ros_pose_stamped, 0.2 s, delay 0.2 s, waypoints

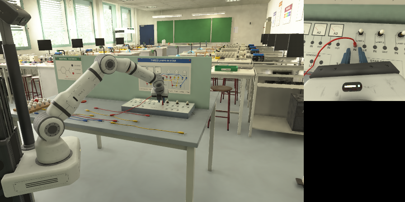R 738 370 83, 31 55 -77, 87 -50 -1, 24. Base. Camera 259 -1012 525, 27 92 -29, 96 -29 -3
pose: {position: {x: 0.7382, y: 0.3701, z: 0.0830}, orientation: {x: -0.815, y: -0.472, z: -0.289, w: 0.173}}
gripper: {position: 0.0235}
base: {forward: 0.0000, left: 0.0000, turn_left: 0.000}

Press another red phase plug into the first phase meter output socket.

pose: {position: {x: 0.6596, y: 0.3520, z: 0.1230}, orientation: {x: -0.892, y: -0.403, z: -0.148, w: 0.144}}
